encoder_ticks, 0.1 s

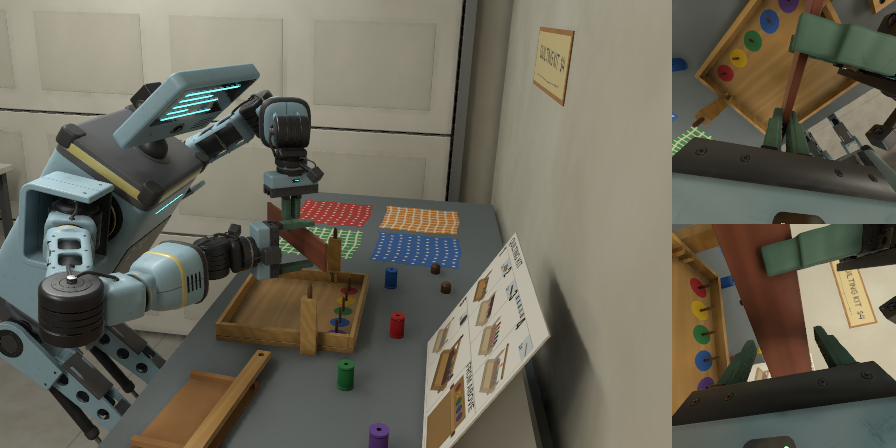R joints 114 67 -87 136 -10 -34 3, 542 -149 195, 82 58 0, 0 0 100, 80. L joints 157 -4 -103 70 -54 89 15, 492 -78 210, 0 1 -100, -82 -58 0, 7. Torso joints 299. Base. Camera 756 -1381 662, -12 94 -32, 99 13 3
3343,2809,1058,3601,1939,1657,2081,80,3833,2003,880,2841,1430,3066,2215,7,299,0,0,2048

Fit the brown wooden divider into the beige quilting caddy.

3339,2824,1060,3613,1936,1661,2083,80,3834,2003,880,2841,1430,3065,2216,0,299,0,0,2048
